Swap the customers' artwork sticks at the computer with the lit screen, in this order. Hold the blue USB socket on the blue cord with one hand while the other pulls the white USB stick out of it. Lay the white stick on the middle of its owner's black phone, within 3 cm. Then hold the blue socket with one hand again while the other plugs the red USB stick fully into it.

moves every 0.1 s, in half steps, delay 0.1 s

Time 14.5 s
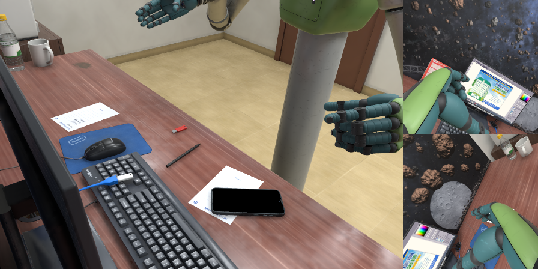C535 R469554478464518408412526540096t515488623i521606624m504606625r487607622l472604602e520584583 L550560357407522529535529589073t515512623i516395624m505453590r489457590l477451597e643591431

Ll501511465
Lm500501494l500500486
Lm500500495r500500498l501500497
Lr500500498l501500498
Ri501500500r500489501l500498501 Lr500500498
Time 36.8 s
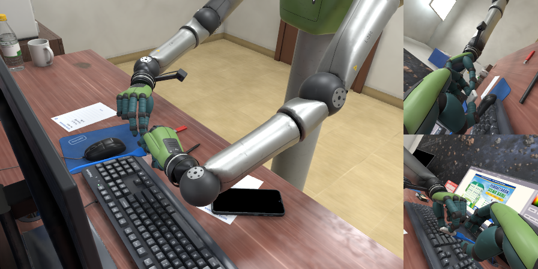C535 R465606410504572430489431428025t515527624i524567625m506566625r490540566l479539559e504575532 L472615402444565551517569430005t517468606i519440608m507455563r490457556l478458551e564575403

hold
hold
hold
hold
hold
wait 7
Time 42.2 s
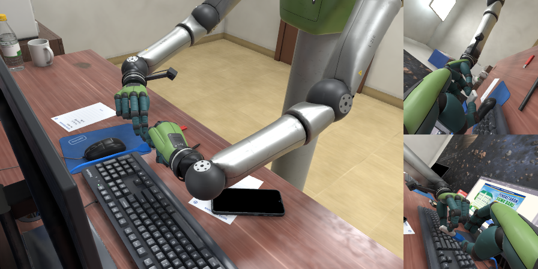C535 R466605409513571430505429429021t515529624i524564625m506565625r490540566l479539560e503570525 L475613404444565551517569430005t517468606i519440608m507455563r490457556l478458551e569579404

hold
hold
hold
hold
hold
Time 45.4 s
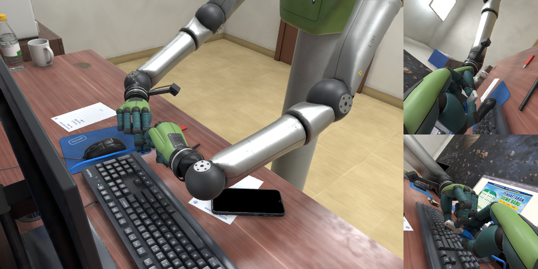C535 R467611402509569428507427432009t515532625i524555626m506556625r490540566l479539560e506567514 L475613404444565551517569430005t518467607i521441609m507455562r490456556l478458551e569579404

Rt504536483i497485493m499484492l501500497 Lt501486492i500514492
Ri497483492m499484491r500500497 Lt501488493i501513493
Rm499483491r500500497l501501497 Lt501490494i502511494
Lt502489494i503512494
Rr500500497l500500498 Lt502487492i503514492
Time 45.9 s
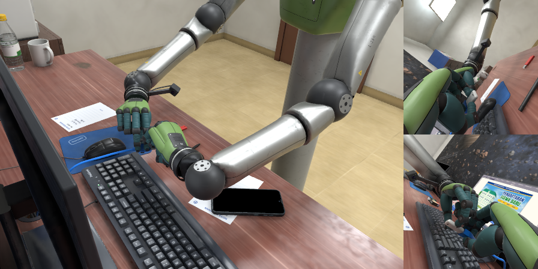C535 R467611402509569428507427432005t515536624i526555625m506556625r490540561l479540555e507567513 L475613404444565552517569430005t517467607i518440609m507454562r490457555l478458550e570579404

Rr500500497l500500498 Lt502485491i503516491
Lt501483489i502518489
Lt502481488i503519488m500500501
Rr500501498l500501498 Lt502480487i504520487
L502500498
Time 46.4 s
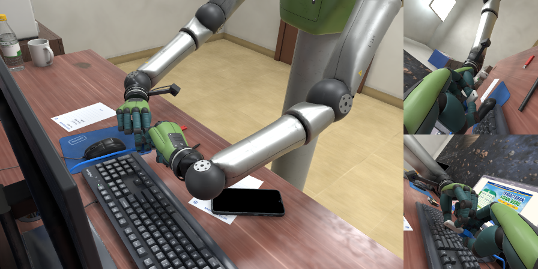C535 R467611402509569428507427432005t515536624i527555625m507556625r491540558l479540553e507567513 L475613404444565551517569430005t517467607i518440609m506454562r490457555l478458550e570579404

L508498500
Rt505533483r499501499l500501499 L512498501
L514498501
L518500502
Ri493483492r500502499 L520500504
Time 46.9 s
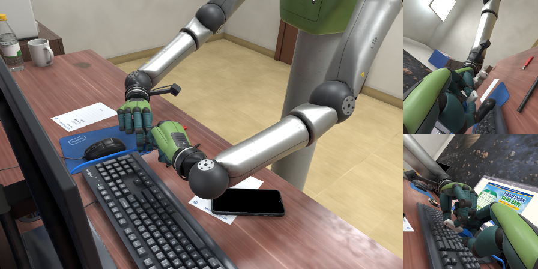C535 R467611402510569428507427432004t517536624i527555625m507556625r490542556l478542551e507567514 L477613404444565551517569430005t516467607i518440609m506454563r490457555l478458550e573581404

L521500505
L521498505
L514498501
Lt503485491i504516490m500500499
Lt502489494i503512493
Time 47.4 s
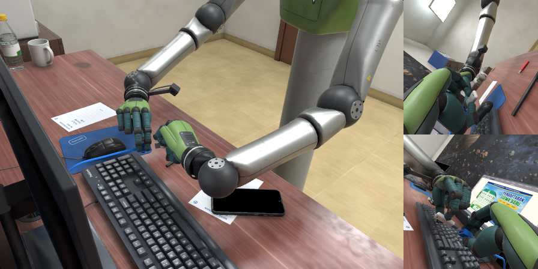C535 R467611402509569428507427432004t516536624i527555625m507556625r490543555l478542551e506567513 L481612405444565551517569430005t516467607i518440609m506454563r490457555l478458550e577583405

Lt501491494i502511493
Rt505532484i493483492m498483491 L502500502i502510494
Rt504526489i493486494m498486493 L514500503t501493496i501508496
Rt504521492i494488495m500488494 L532498505t501494496i502507496
Rt503518493i495489495m503490495 L547498502496496499500t501495497i501507497
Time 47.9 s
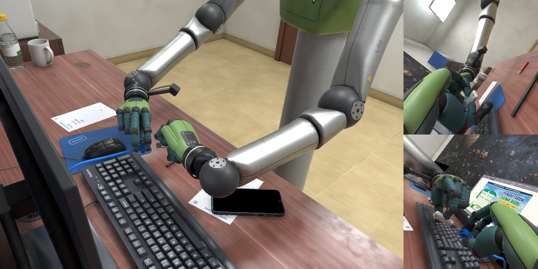C535 R467611402509569428507427432005t517536624i524556625m504555625r490543555l478542551e506567513 L483613406444565551517569430005t517467607i518440609m507454562r490457555l478458550e581585405

Rt502515494i498490496m501493496 L554502498491492496500t501496497i501506497m500500501e579520497
Rt501514495m501494497 L553508491483486492500r500500501
Rt501513496i498492497m500495498 L547510484477482491500t500496498m500501502r500501501l501501501
Rt500512496m499495498 L543510481476480488500t500497498i501505498r500501502
Ri498493497m499496498 L542512479476478488500i500505498m500501502l501501502
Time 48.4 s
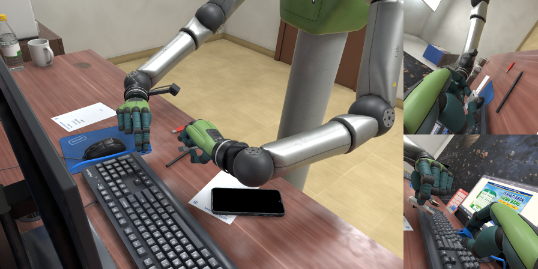C535 R467611402509569428507427432006t517535624i524556625m506555625r490543555l478542551e506567513 L496614403444575534530557423005t518468607i519440609m507455564r490457556l478458551e602589405

L542512479476478488500
Rt500511497i499494498 L542512479474478490500r500500501
L542512479474478490500m500500501l500500501
L539512480476478488500r500500501
L539514480474478488500m500500501
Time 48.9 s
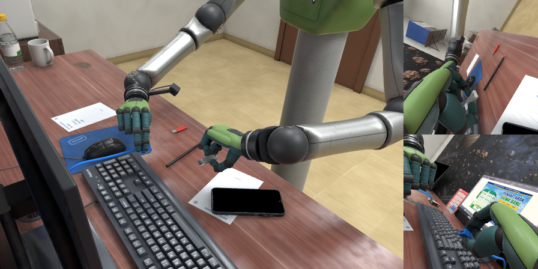C535 R467611402509569428507427432006t516535624i524556625m506556625r490543555l478542551e506567513 L508618396449586503551534421005t518468607i518440609m506456565r490458558l479459553e620587404

L539514480474480488500
L539514480474480488500m500500501
L539514480474478490500
L539518480477480491500
L537522480479482491500
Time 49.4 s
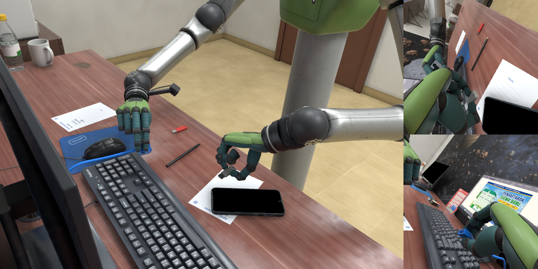C535 R467611402509569428507427432006t516535624i524556625m506556625r490543555l478542551e506567513 L519622389461588473569509428005t518468607i518440609m506456567r490458559l478459553e633585406

L533532479487488493500
L533540481495496497500
L529542482
L521534486
L512520492
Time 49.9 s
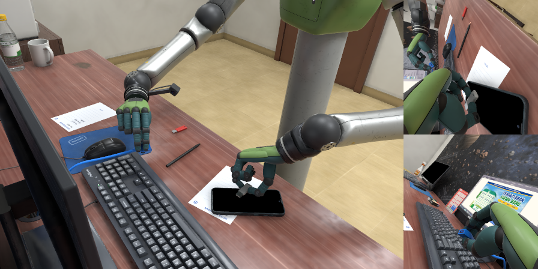C535 R467611402509569428507427432006t516535624i524556625m506556625r490543555l478542551e506567513 L528631384466587464574500432005t518468607i518440609m506456567r490458559l478459553e639584409

L505508497
hold
Rt499511496 L500500500
hold
L500502500
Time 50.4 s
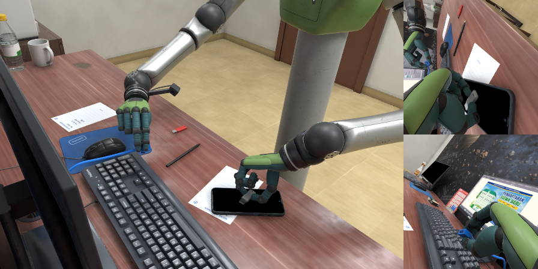C535 R467611402509569428507427432006t515535624i524555625m506556625r490543555l478542551e506567513 L529633383466587464573500432005t518468607i518440609m506456567r490458559l478459553e640584409

L500504500
L500506500
L500506500
L500506500
L500506500
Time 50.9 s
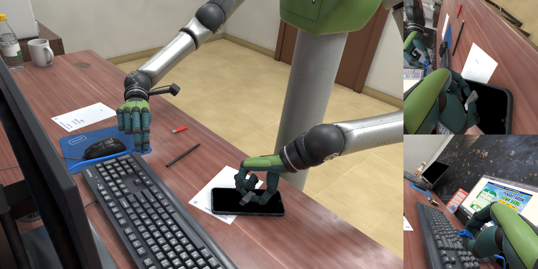C535 R467611402509569428507427432006t515535624i524555625m506556625r490543555l478542551e506567513 L529635383466587464573500432005t518468607i518440609m506456567r490458559l478459553e640584409

L500506502
L500500500t499497498
Li501505498m500500499
L500500500
hold
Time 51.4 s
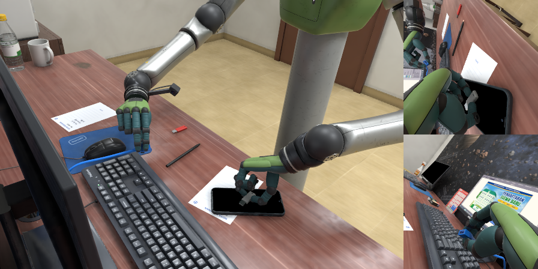C535 R467611402509569428507427432006t515535624i524555625m506556625r490543555l478542551e506567513 L529635383466587464573500432005t517468607i518440609m506456566r490458559l478459553e640584409

hold
hold
Lt500498499i501503499
L500502500t501500500i500501500
Lt500501500i500499500
Lt500502500i500498500
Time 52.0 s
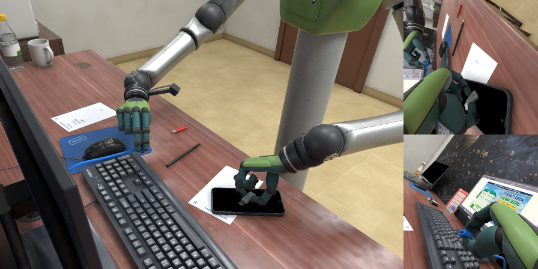C535 R467611402509569428507427432006t515535624i524555625m506556625r490543555l478542551e506567513 L529635383466587464573500432005t517468607i518440609m507456566r490458559l478459553e640584409

Lt500503500i500497500
Lt499503501i499496500
Lt499507500i498490500m500500503r500500502l500500502
Li498490499m500501505l500500503
Lt500505499i499491499m500500506
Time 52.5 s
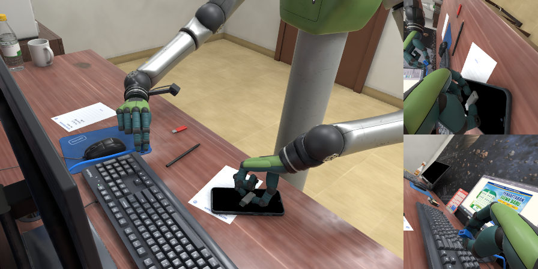C535 R467611402509569428507427432006t515535624i524555625m506556625r490543555l478542551e506567513 L529635383466587464573500432015t516474607i517433608m507456567r490458560l478459554e640584409

L500498500t501500499i500497499m500500505r500500502
L500482500i500502500l500500502
L500466502t500498500m500500502r500500502
L498450508t500499500r499500502
L498444518i500501500l500501501
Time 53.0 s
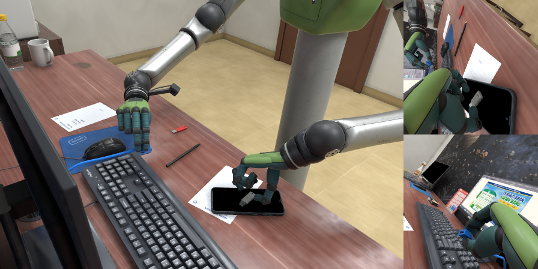C535 R467611402509569428507427432006t515535624i524555625m506556625r490543555l478542551e506567513 L529630384466587464573500432018t517476606i517430607m506456574r490458563l478459557e641582408

L493460552498502502500i500501500
L485480587497504503500r500501501e501524541
L481494604497504505500l501501501e495534558
L482500609497504505500e494534562
L482502607497504503500r500501501e491532566
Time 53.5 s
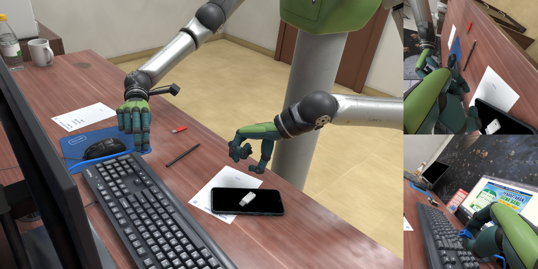C535 R467611402509569428507427432006t515535624i524555625m506556625r490543555l478542551e506567513 L525623403463585462572500430017t517475606i517431607m506456574r490459564l478461559e640588418

L480502606497504503500e487532569
L475500603495504503500r500501501e480530569
L469500602495504503500e472528572
L456500595497504505500e460528569
L443502588497504505500e447524545
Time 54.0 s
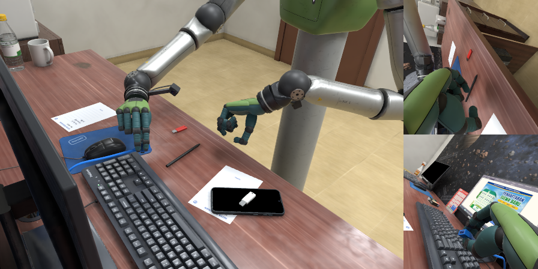C535 R467611402509569428507427432006t515535624i524555625m506556625r490543555l478542551e506567513 L518623431459582460569500428017t517475606i517431607m506456574r490460566l479461559e633596437

L434502584497504503500e438520521
L430500583497506503500e431516499
L430500583497506505500e425512485
L432504577497504505500e423506479
L437516564497504503500e426502475
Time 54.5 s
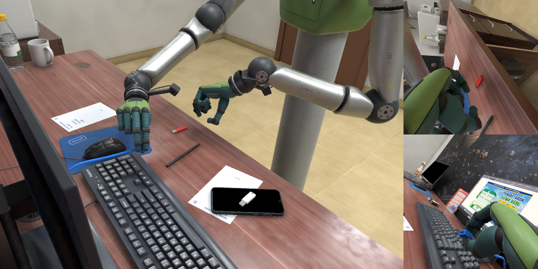C535 R467611402509569428507427432006t515535624i524555625m506556625r490543555l478542551e506567513 L499623454454579459566500425017t517475606i517431607m506456574r490460566l479461559e614600438

L445526545e435498471
L463534518500502502500e458494468
L480534498e481494473
L494522492e495496487
Le501500496
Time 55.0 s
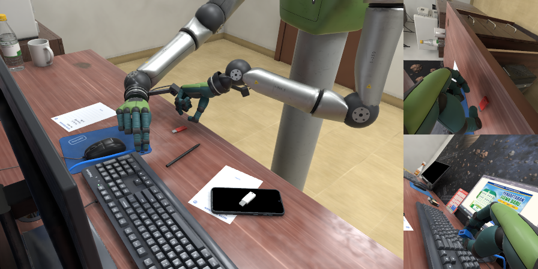C535 R467611402509569428507427432006t515535624i524555625m506556625r490543555l478542551e506567513 L488630461452577458565499424017t517475606i517431607m506456574r490460566l479461559e603600432

L500502498
hold
L498502498
L494512490502502500500
L491524486
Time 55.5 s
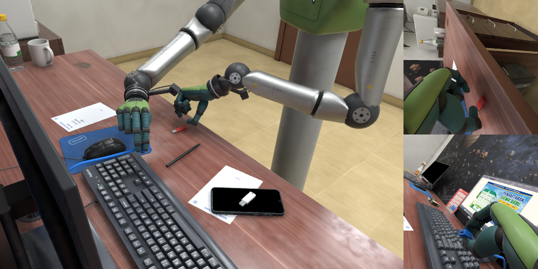C535 R467611402509569428507427432006t515535624i524555625m506556625r490543555l478542551e506567513 L488631460452578459565500424017t517475606i517431607m506456574r490460566l479461559e603599431

L492526488
L497522495
L498516498
L500512500
L500506500
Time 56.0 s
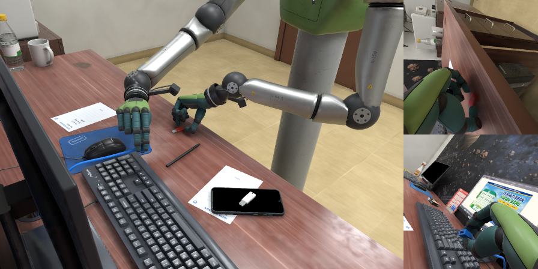C535 R467611402509569428507427432006t515535624i524555625m506556625r490543555l478542551e506567513 L487637458452578460564500424017t517475606i517431607m506456574r490460566l479461559e603599430

hold
hold
Lt501495500i501505500
Rt501511497
hold
Li500505500
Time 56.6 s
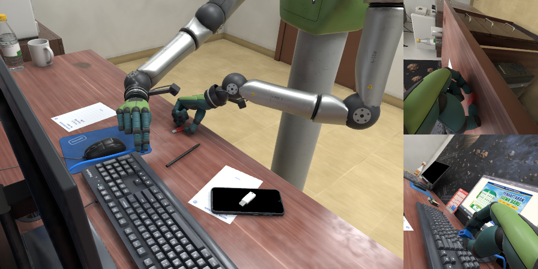C535 R467611402509569428507427432006t515534624i524555625m506556625r490543555l478542551e506567513 L487637458452578460564501423010t517471606i518435607m506456574r490460566l479461559e603599430

hold
Lt500498500i500504500
Lt500497500i500504500
Li500504500
Lt500501500i500501500
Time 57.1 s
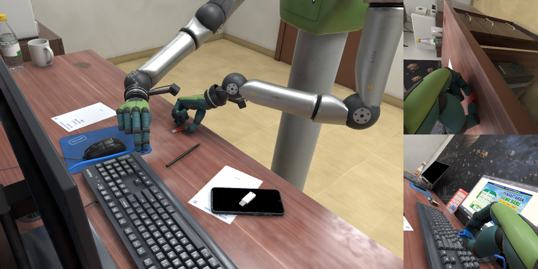C535 R467611402509569428507427432006t515534624i524555625m506556625r490543555l478542551e506567513 L487637458452578460564501423006t517469606i518440608m507456574r490460566l479461559e603599430

L500500498t501498499i501502499m500500499r500500499l500500499
Lt501496498i501504498m500500497r500500497l501500497
L500502500
Lt500497499i500504499m500500497r500500497l501499497
Lt500498499m500500497r500500497l500500498
Lt500497499m500500497l500500498
Li501505498m500500497r500499497l500500498
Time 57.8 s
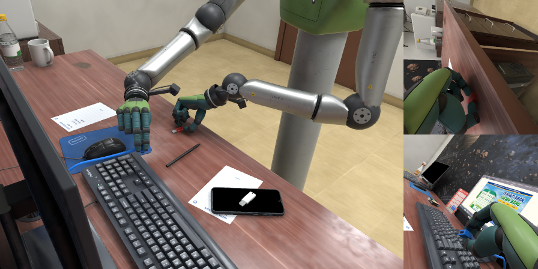C535 R467611402509569428507427432006t515534624i524555625m506556625r490543555l478542551e506567513 L487637458452578460564501423005t517468606i518440608m507456568r490460561l479461555e603599430

Lt501496498m500500497l501499498
L500496500t501495498i501506497m500500497r500499497l501499498
L500486500i501507497m500500497l500499498
L500476500t500496498i501506497r500499498
L502468498t500498498i501504498m500499498l500499499
L516464491506504501500i501503499m500499500r500499500l500499500
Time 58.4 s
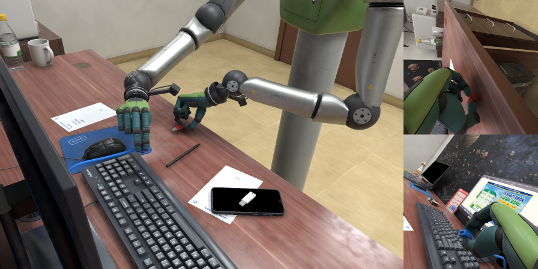C535 R467611402509569428507427432006t515534624i524555625m506556625r490543555l478542551e506567513 L487633458452578460564500423005t518468607i518440608m507456564r490459557l478459552e603599429

L537466480517512506500m500500502r500499501l500500501
L554470471525518510500t499498499i500504498r500500502
L563474467526518510500r500500501
L563476465529520508500t500497498i501505497m500500499
L558476462530520511500t500496498i501506497r500499498l501500499
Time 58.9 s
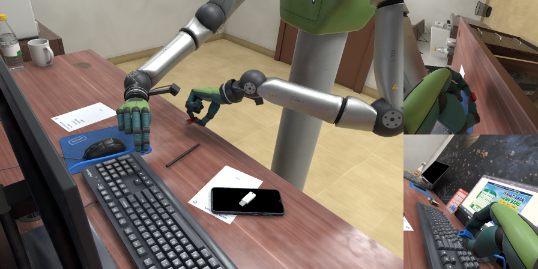C535 R467611402509569428507427432006t515534624i524555625m506556625r490543555l478542551e506567513 L499625453443580481554519418005t518468607i518440608m507456566r490458558l478459553e617588404

L539480464525516510500m500499498
Rt502512496i499496498 L520488474515510505500t500495497i501507497l500499499
L505494479510506502500
L502494484508506502500i501506497m500500499
L501492488508506502500t500498499i501504498
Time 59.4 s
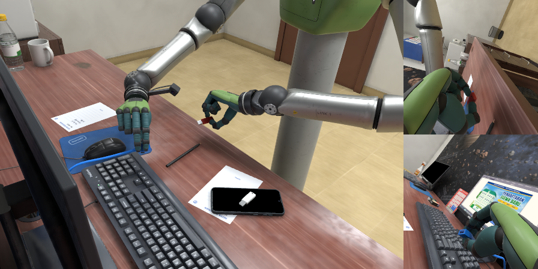C535 R467611402509569428507427432006t516535624i524556625m506556625r490543555l478542551e506567513 L506621446437577500543535417005t518468607i518440608m507455564r490457557l478458551e617571384

L501494486506504501500t499498499m500501501r500500501l501501501
L498496483506502501500i501503498m500501503
L496496491505504503500r500501502l501501502
L499496485505504503500e431412450
L501496467506504501500e436406457
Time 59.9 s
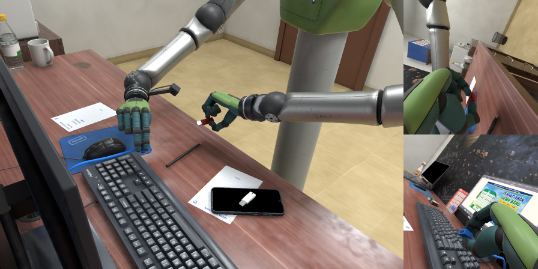C535 R467611402509569428507427432006t516535624i524556625m506556625r490543555l478542551e506567513 L505619443435576507539541418005t517468607i519440608m507456566r490458558l479459553e605553372

L494492454510506502500e440414468
L483490447514510503500e447430480
L479490448514510503500m500500501e455448490
L473490437518512504500
L465486418521514505500
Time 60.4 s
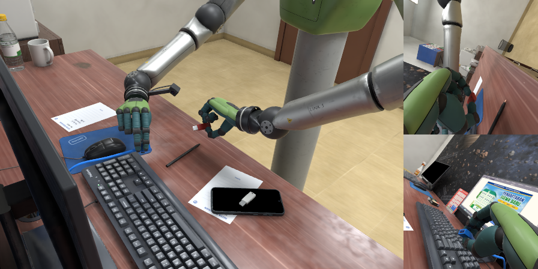C535 R467611402509569428507427432006t516535624i524556625m506556625r490543555l478542551e506567513 L502616429433572519532551420005t517468607i519440608m507456566r490458559l479459553e591536366

L459482407523516507500
Rt500511497 L457482406523516507500t500497498i500504498m500500499
L453488428517512506500t500496498i500505498m500500498r499499499l500500499
L450494458510506502500r499499498l500499498
L453500479506502501500m500499498
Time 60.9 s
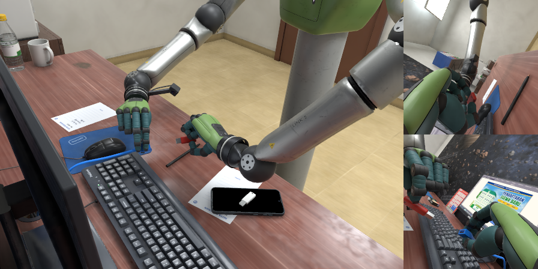C535 R467611402509569428507427432006t515535624i524556625m506556625r490543555l478542551e506567513 L491612408433562540518567428005t517468607i518440608m507456565r490458558l479459553e578536370

L461502489i501505498m500499498r500499498e464508516
L477500495t500497498i501504498e477502509
L490500500t500498499m500500501r500500501l500500501
Li500503499m500501502r500501502l500501501
Ll501501502
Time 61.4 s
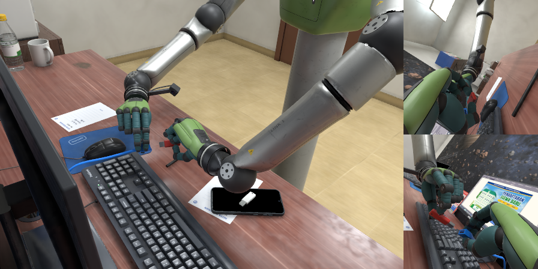C535 R467611402509569428507427432006t515535624i524556625m506556625r490543555l478542551e506567513 L484612406433561542518568429005t517468607i518440608m507455564r490457557l478458552e573537372

Lm500501502r500501501
L492496500493494494500
L481492504486484489500
L479492503488484489500t500498498i501504498
L484496500491490494500t500497498
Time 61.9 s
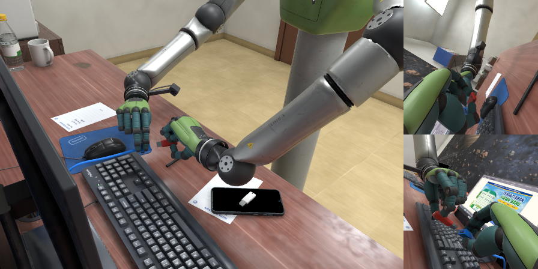C535 R467611402509569428507427432006t515535624i524556625m506556625r490543555l478542551e506567513 L481612406433567533526563427005t517468607i518440608m507456566r490458559l479459553e574533371

L490500498495496497500t500498498i501503498m500499499
hold
Lm500500501
Lt500499499
hold
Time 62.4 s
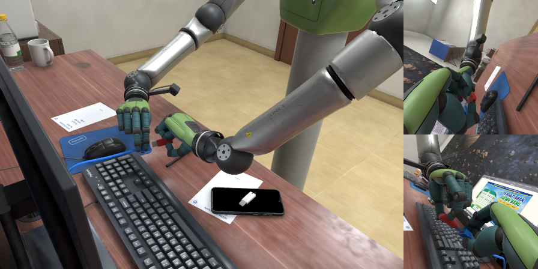C535 R467611402509569428507427432006t515535624i524556625m506556625r490543555l478542551e506567513 L479612406434569529530560426005t517467606i518439608m507456567r490458559l479459553e574532371

L498500502
L496502501
L494502501
hold
L497500497
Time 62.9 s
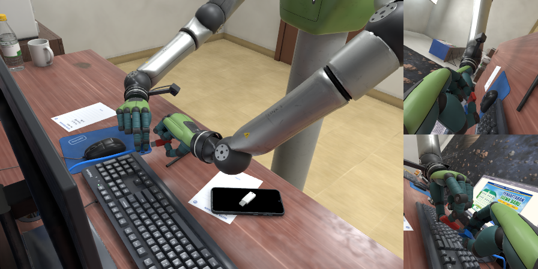C535 R467611402509569428507427432006t515535624i524556625m506556625r490543555l478542551e506567513 L478612406434569529530560426005t518468606i518440608m507456567r490458559l479459553e573533371

hold
L498500500
L496500499
hold
hold
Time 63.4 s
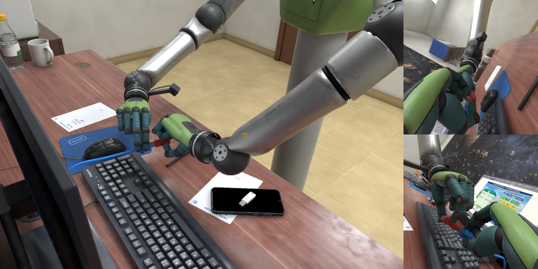C535 R466611402509569428507427432006t515535624i523556625m506557626r490543555l478542551e506567513 L478612405434569529530560426005t518468606i519440608m507456567r490458559l479459553e573533371

L498502500498496502500
L494502501497492503500
L492502500499494504500
Rt501512496i499497499m500494497 L492502498t499498499i500504499r500500501
L494502499m500500499r500499500
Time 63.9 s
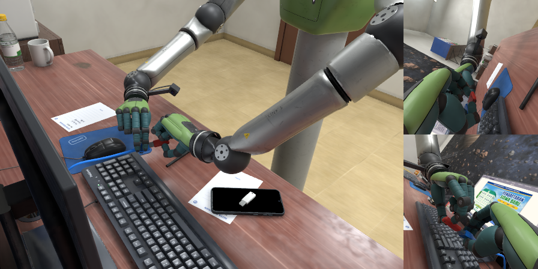C535 R466611402509569428507427432007t513535624i523555624m506557626r490543555l478542551e506567513 L476612405432568526531560426005t518468606i518440607m507456567r490458559l479459553e574534371

Lt499497499i500505499m500500498r500499499l500500499
Lt499496498i501506497m500500497r500499498l500499498
Rt504512496m500493497 Lr500500498
Lt500495497i501507497m500499498r500500498
L498500500498498502500
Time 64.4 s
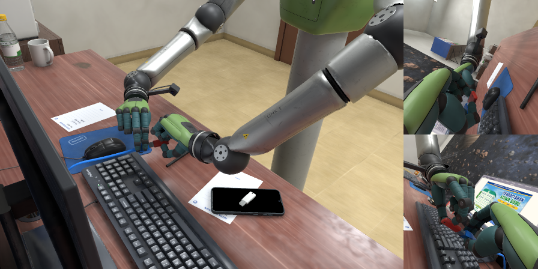C535 R466611402509569428507427432006t513535624i523555624m507557626r490543555l478542551e506567513 L476612405432568526531560426005t518468606i518440607m507456564r490458557l478458552e573534371

L498502502495492503500m500499499l500500499
L498502502493486505500
L496500501493490505500
Rt505512496
L496502499
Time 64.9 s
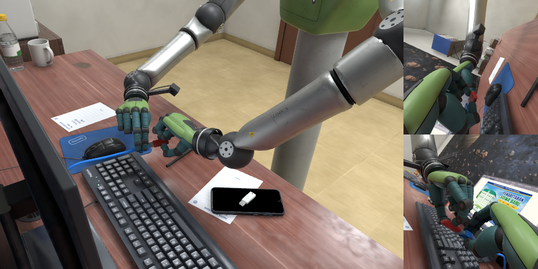C535 R466611402509569428507427432006t513535624i523555625m507557626r490543555l478542551e506567513 L476612405428567518535557426005t518468606i518440608m507455563r490458556l478458551e577535370

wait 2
L496500499
hold
L498500500
L500500500
L500500500
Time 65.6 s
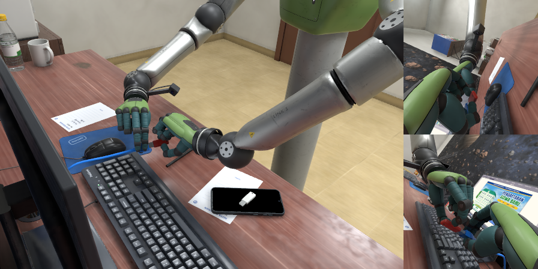C535 R466611402509569428507427432006t514535624i523556625m507557626r490543555l478542551e506567513 L476612405428567518535557426005t518468606i518440608m507455563r490458556l478458551e577535370

L500500500496500499500
L498500498
Rt505512496m499492496 L498500498497500497500
hold
hold
